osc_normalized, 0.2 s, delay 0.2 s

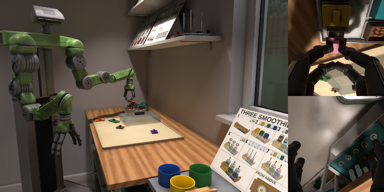R 399 -228 37, 0 0 -100, 0 100 0, 126, tips 18 -74 147, 18 74 147, -18 74 147, -18 -74 147. L 239 664 125, 8 -22 -97, 93 36 0, 6, tips 18 10 146, 18 -12 146, -18 -6 143, -18 4 143. Base. Camera 1258 -1013 480, -45 88 -16, 89 46 -1

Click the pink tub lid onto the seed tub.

[0.000, 0.000, 0.000, 0.000, 0.000, 0.000, -1.00, 0.000, 0.000, 0.000, 0.000, 0.000, 0.000, 0.000, 0.000, 0.000, 0.000, 0.000, 0.000, 0.001, 0.001, -0.025, -0.057, -0.056, 0.013, 1.00, 0.000, 0.000, 0.000, 0.000, 0.000, 0.000, 0.000, 0.000, 0.000, 0.000, 0.000, 0.000, 0.000, 0.000, 0.000]
